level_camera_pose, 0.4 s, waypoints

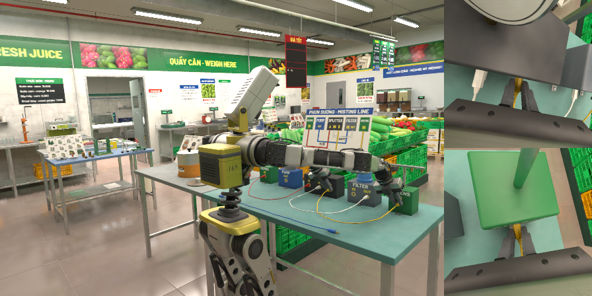R 785 494 1308, 48 87 5, 61 -29 -74, 15. L 564 493 1579, 51 86 1, 60 -34 -73, 15. Base. Camera 552, -1 15 99, 100 5 0
R696623577548587505561471426015 L641623645551586501560466427015 B500500500

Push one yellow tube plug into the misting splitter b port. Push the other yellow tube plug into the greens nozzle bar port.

R698623578550587506560470426000 L643623646552585502559466427000
